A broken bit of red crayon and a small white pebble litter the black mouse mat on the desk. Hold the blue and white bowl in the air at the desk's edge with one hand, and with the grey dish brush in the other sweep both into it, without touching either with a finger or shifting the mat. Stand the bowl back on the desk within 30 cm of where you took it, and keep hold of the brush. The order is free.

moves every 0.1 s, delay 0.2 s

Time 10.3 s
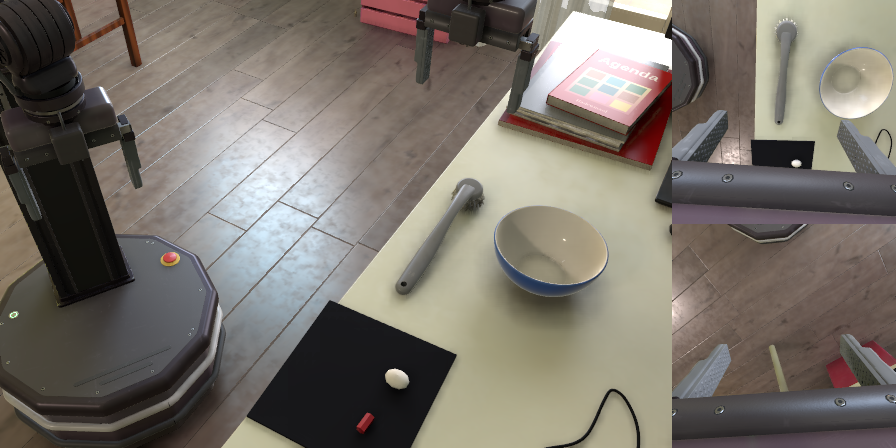C543 R422633403500600500588500548110e340597439 L537612429500600500585500448110e488519483

R499519501e503520500 L497519501e498523495
R499520500e503520500 L497519501e499523495
R498521500e502520499 L498520501e498524495
R498520501e502519499 L498519501e498523495
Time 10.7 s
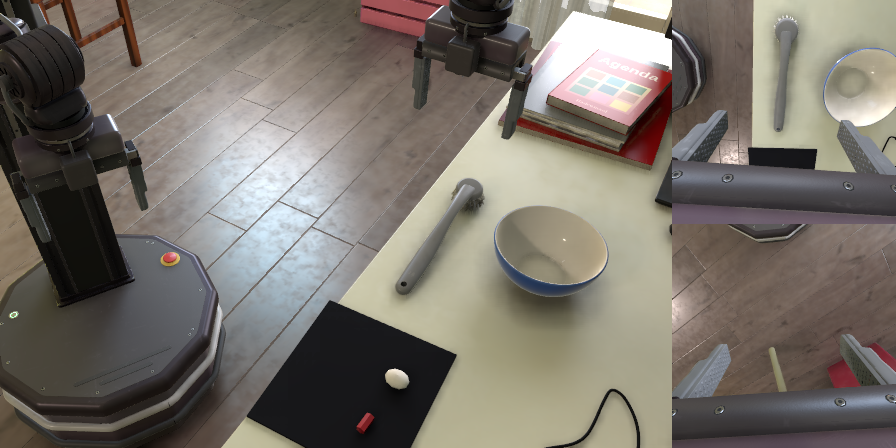C543 R422641403500600500588500548110e340606439 L537620429500600500585500448110e488529483

R499519501e503519499 L498519501e498522495
R499519500e503519499 L498519501e499522495
R499520500e503519500 L498519501e499523495
R499519500e502519500 L498518501e499522496
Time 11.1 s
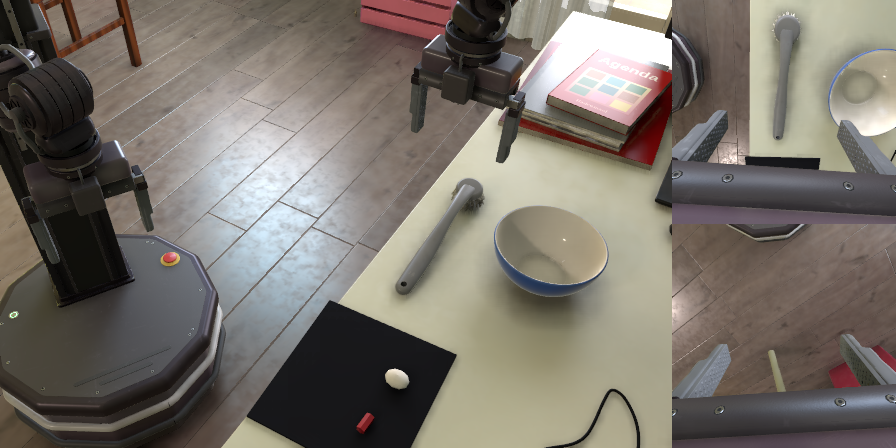C543 R421651403500600500588500548110e340615439 L537629429500600500585500448110e488538483

R499518501e502519499 L498518501e499522496
R498518501e502519499 L498518501e499522496
R498519500e502519499 L498519501e498522495
R499519500e502519499 L498518501e498522495
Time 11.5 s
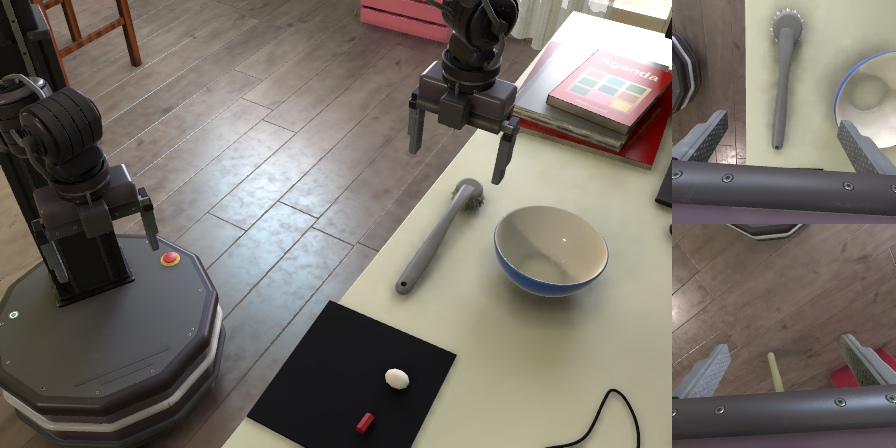C543 R422660403500600500588500548110e341624439 L537638429500600500585500448110e488547483

R499519500e503519499 L498518501e499522496
R499517501e503519499 L498516501e499521496
R499514501e503519498 L498513501e499519496
R499509500e503513498 L498508501e499514496
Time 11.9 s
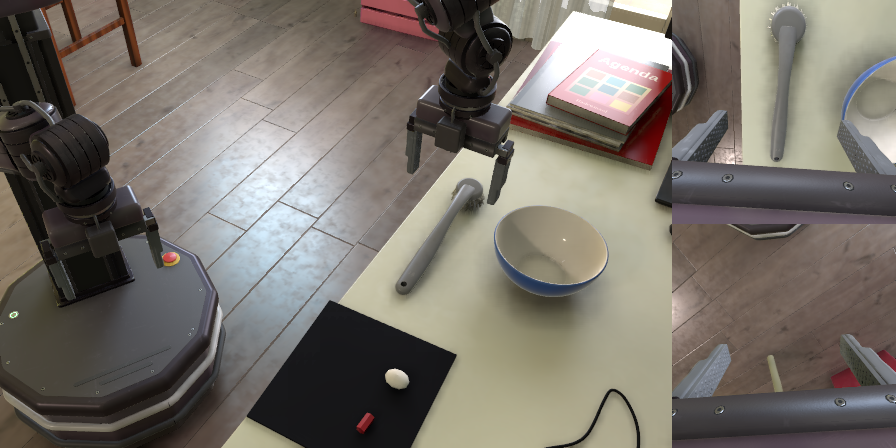C543 R422669403500600500588500548110e341633439 L536648429500600500585500448110e488556483

Re502505499 L498503501
R499500500
hold
hold
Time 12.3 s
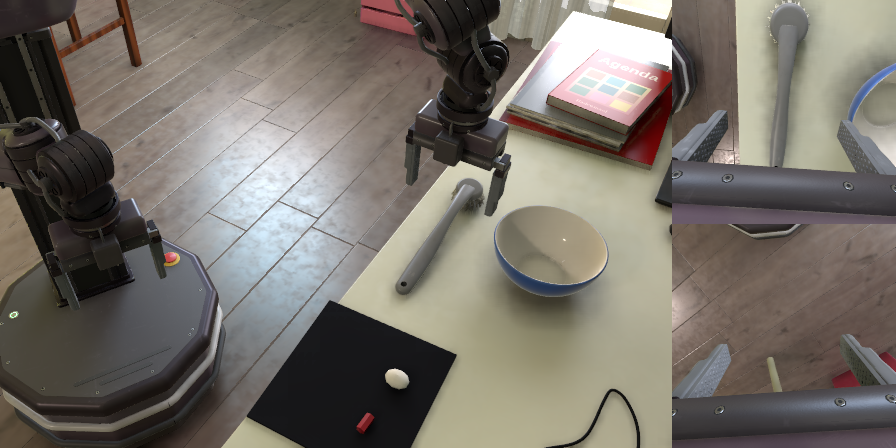C543 R422674403500600500588500548110e341639438 L537653429500600500585500448110e488561483

L499501501500500500460
L499507502500500500460
L498515503500501500460
L498525504500501500460
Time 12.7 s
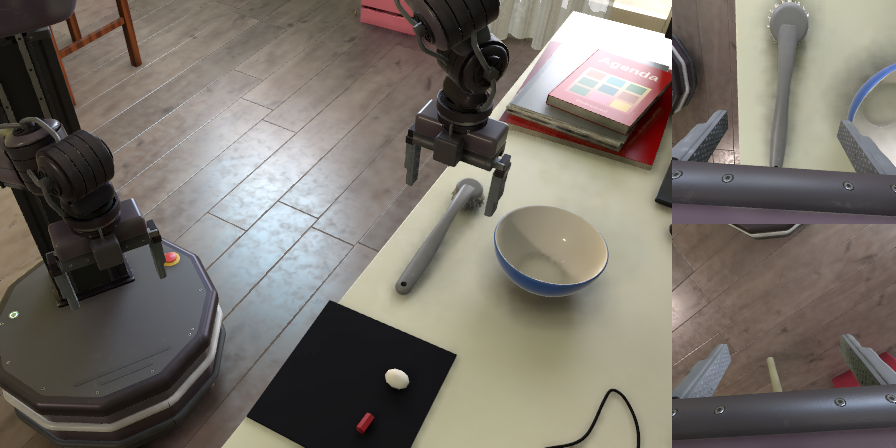C543 R422674403500600500588500548110e341639438 L537653429500600500585500448110e488561482

L499530504500500499465
L498527504
L498519503
L498510501
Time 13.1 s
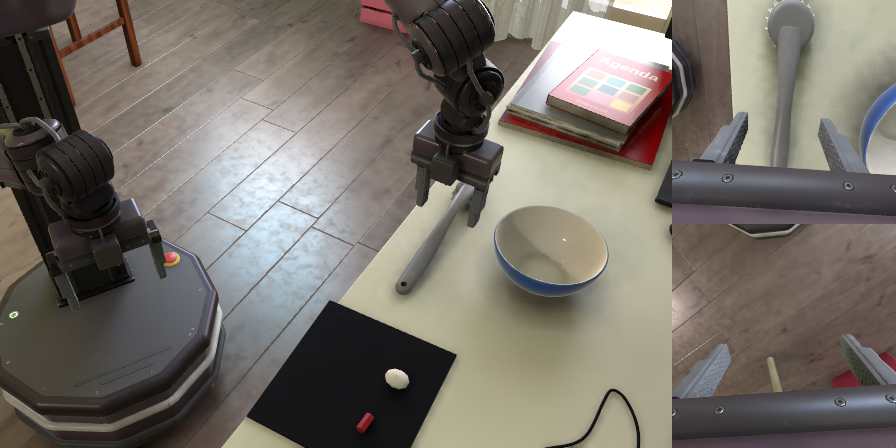C543 R422674403500600500588500548110e341639438 L537663430500600500585500447070e488567482

L498504501
hold
hold
hold
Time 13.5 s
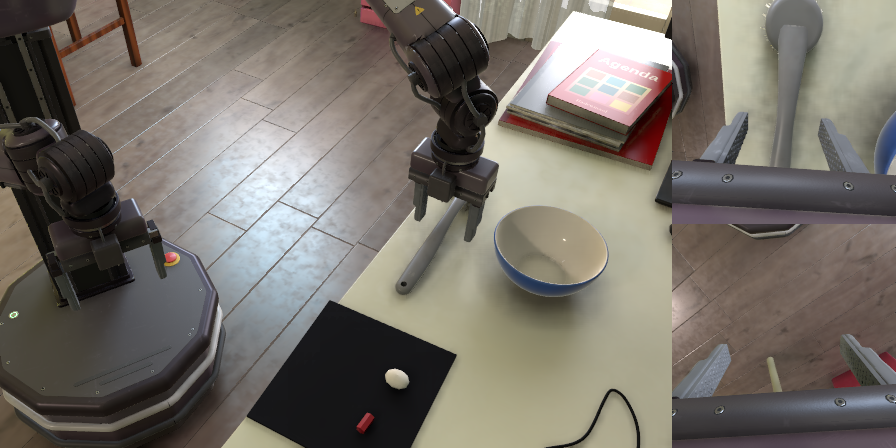C543 R422674403500600500588500548110e341639438 L537669430500600500585500447064e488570481

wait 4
L499498501
hold
hold
hold
R499499500498496499460 L498499501500500500460
R500498498495492498460 L498499501500500500460
R502497495491485497460 L498499501500500500460
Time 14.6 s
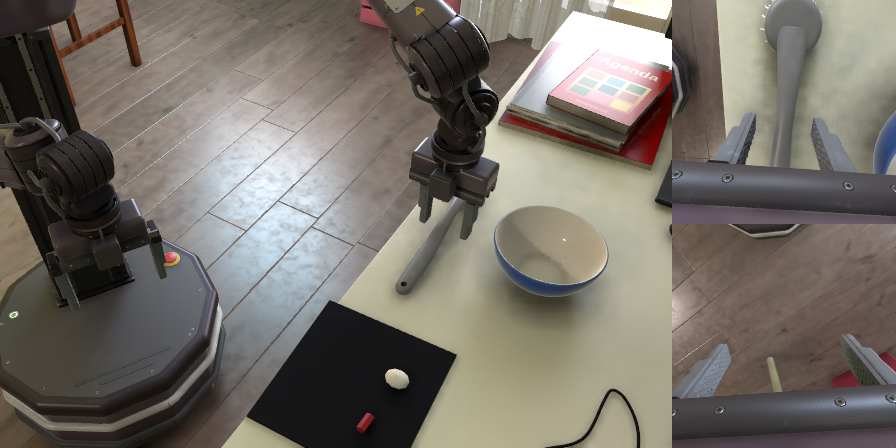C543 R422674403500600500588500548110e341639438 L537669430500600500585500447055e488570481

R504496493488478497500
R505494492486474497460 L498498501500500500460
R506493491484471496460 L499498501500500500469
R506493491483470497473
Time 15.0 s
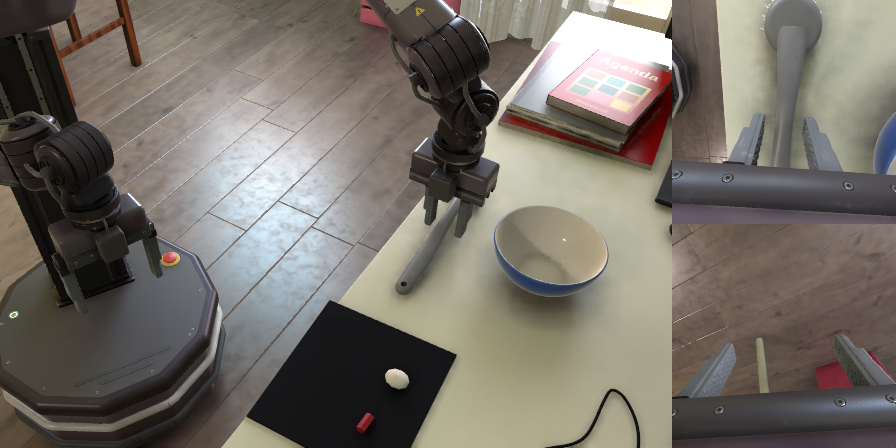C543 R423673401505599488574505567091e337639436 L537669430500600500585500447031e488570481

R506493492482470499500 L498499501
R507492493482471500500
R507492494482471501500
R507492495482471502500
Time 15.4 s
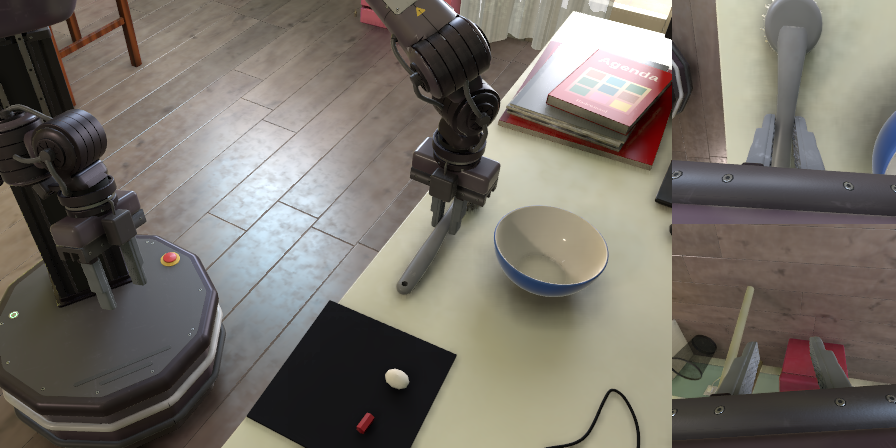C543 R426670397519593468538523589050e328639429 L537669430500600500585500447017e488570480

R506492495481472503500 L498498501
R507491496481472504500 L498495501
R507491497480473504500 L497491500
R506491499480473504500 L495486498500502500500
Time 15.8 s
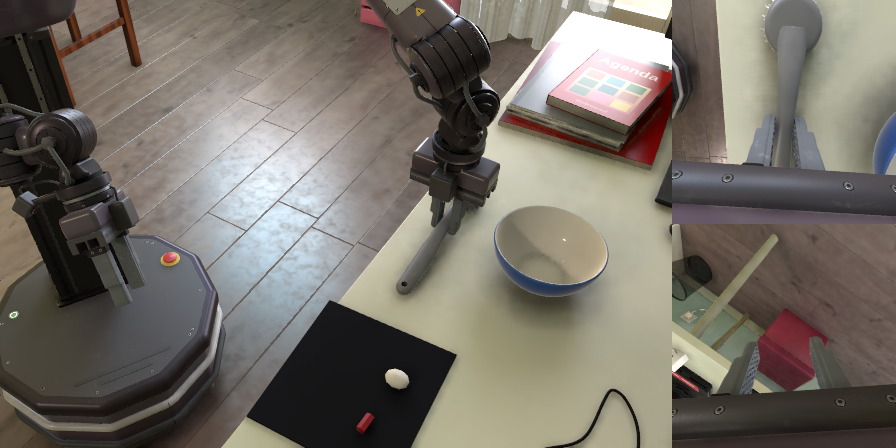C543 R430667395534582454496550587050e321634416 L537669430500600500585500447017e488570480

R506491499480473505500 L490482495500506500500
R506491500479473506500 L482483489500511500500
R506491501478474507500 L474486483500516501500
R506492501477474507500 L467491478501521501500
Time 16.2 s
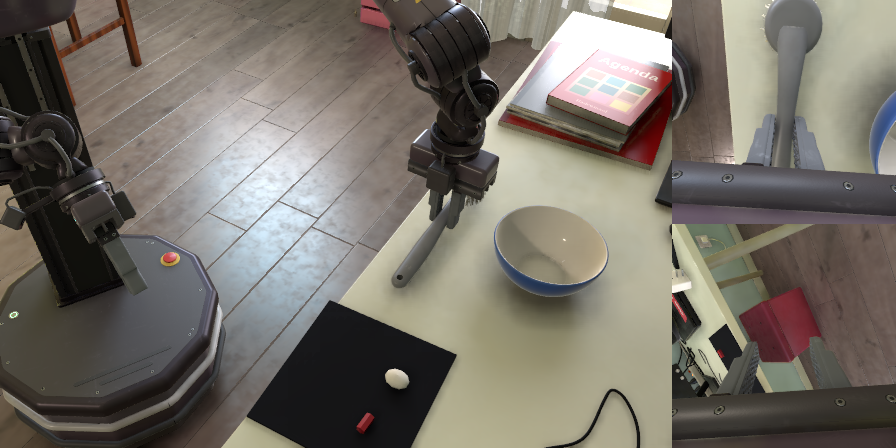C543 R433663394549570448460572558050e319620398 L535664429500600500582500443017e488567482

R505492501476474507500e519448473 L463494475502524501500
R504492503476475507500 L462494473501525501500
R504493504476476507500 L462494473501526502500
R504493505475476506500 L462495474501525502500
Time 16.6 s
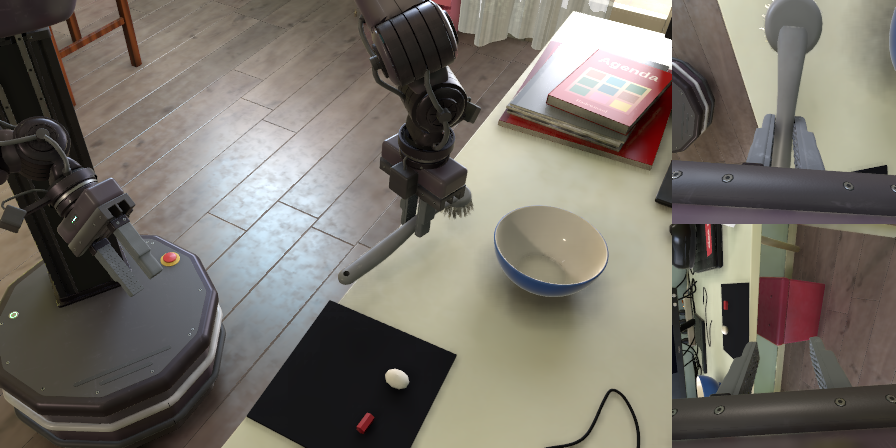C543 R436660394562558447440578516050e325598384 L524660421499600501565502424017e487563478

R503493504475477506500e524463498 L462495473501525501500
R502493504474478506500e514479501 L462495473501525501500
R502494505474478506500e506495500 L462495474501524501500
R502494506474478505500e498502499 L464495475501523501500
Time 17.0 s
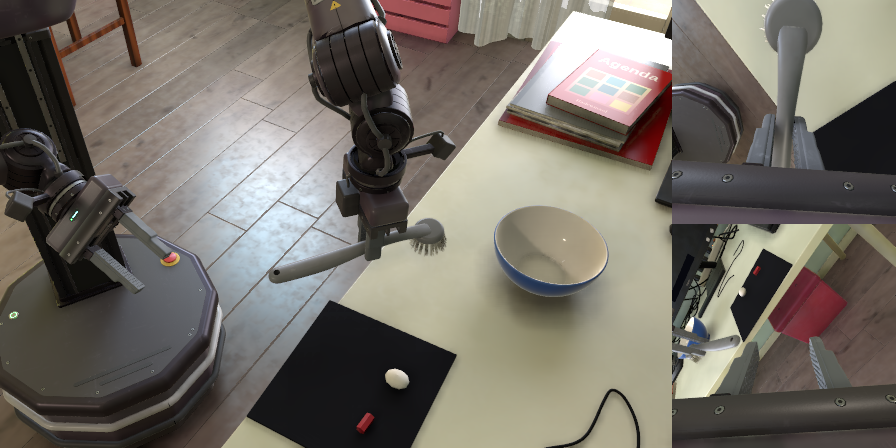C543 R439656395577544455438565457050e336578380 L506658407498600504526505404017e482561469

R501494507474478504500e494504499 L468495477501522501500
R501494507473479504500e491507499 L475495483500517501500
R500495508474481503500e488509499 L483497489500511501500
R500496507479484502500e484509498 L491499496500505500500
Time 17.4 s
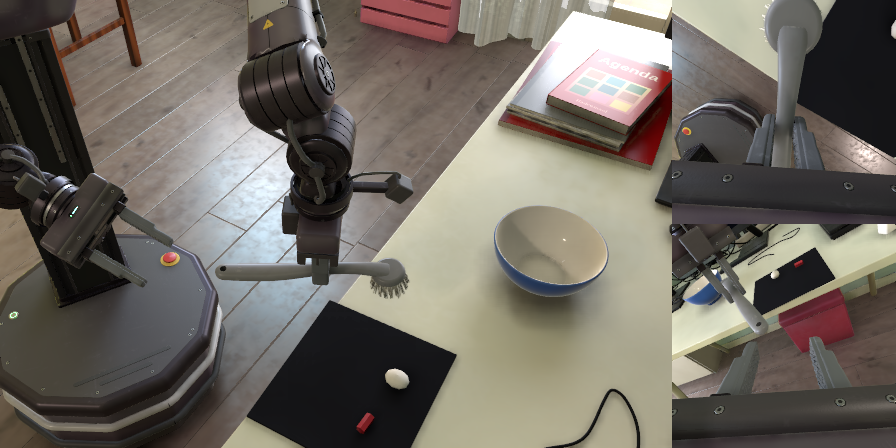C543 R440654398588535467455535418050e337577380 L491657395498600507490507401017e474559458

R500496505484488501500e483508498
R500497504490493501500e487507499 L499498501
R500499502495497500500e493504500
R499500501
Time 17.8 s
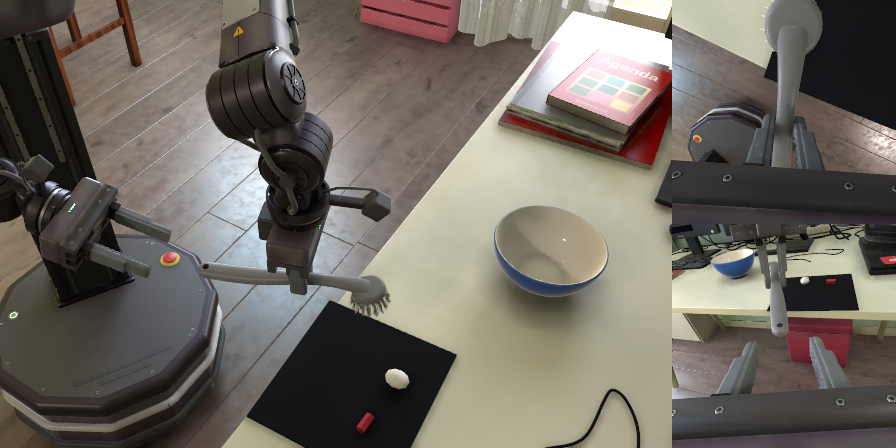C543 R440652400593529479477504403050e330581380 L486656392498600507480507402017e471559455

hold
hold
hold
hold
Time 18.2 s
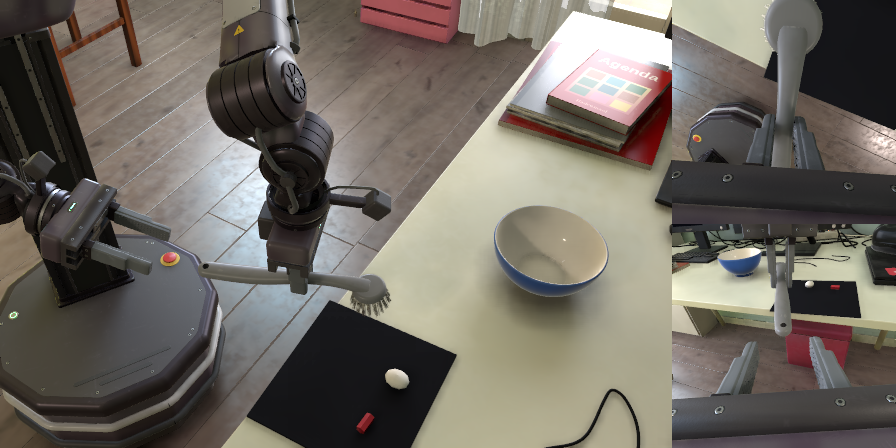C543 R441652400594528480480500402050e329582380 L486656391498600507480507402017e471558455

hold
R499498501 L500499502
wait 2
R499499501
hold
R499499501500500500495
R504500500501499500500e500504501
R512502498502499500500e501509502
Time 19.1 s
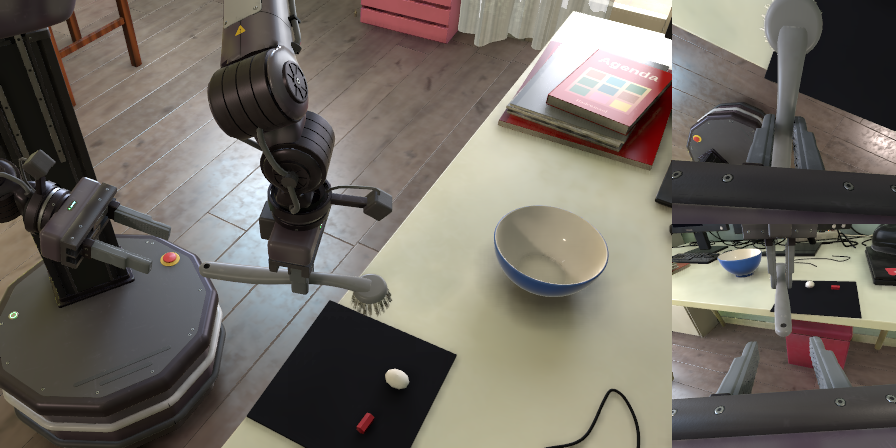C543 R440651401594528480480500402050e329582380 L487656392498600507480507402017e471558455

R521505496504500501500e501514503
R528506495504500501500e504519505
R531507495503499500500e514517507 L499499501
R531508495502499500500
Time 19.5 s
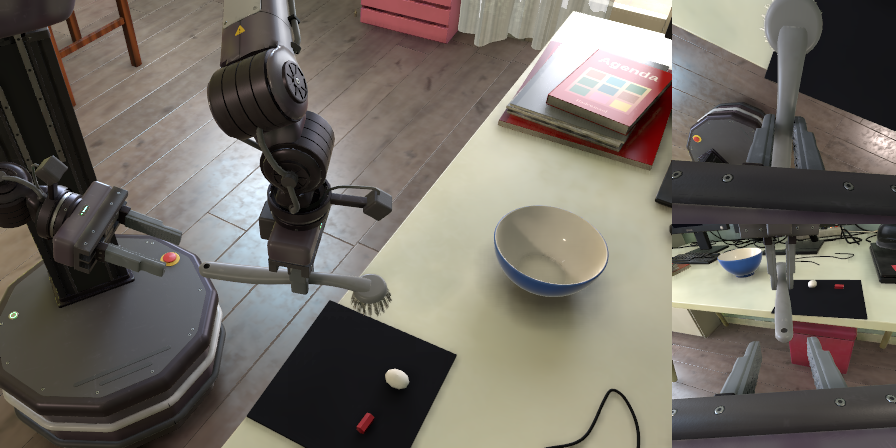C543 R446653400594529482480503402045e329586380 L486656392498600507480507402017e471559455

R526507496
R520506497
R513503498
R507501499
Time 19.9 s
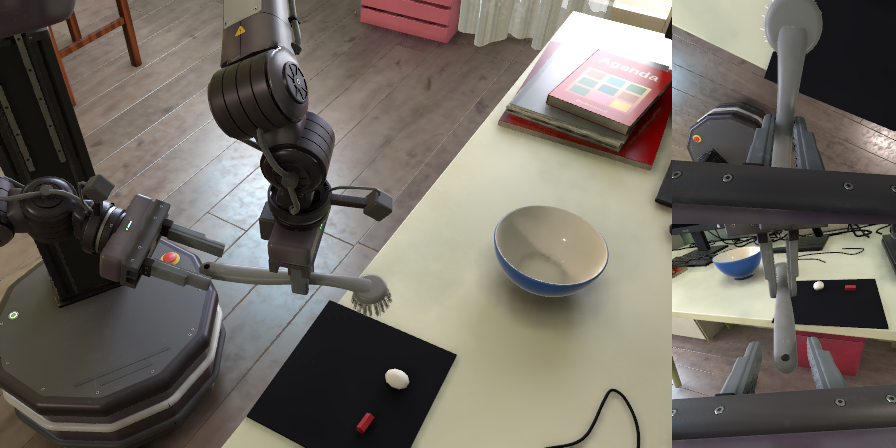C543 R460656397594530484481506402045e336591384 L487656392498600507480507402017e471558455

R502500500
hold
hold
R499499501500500500460
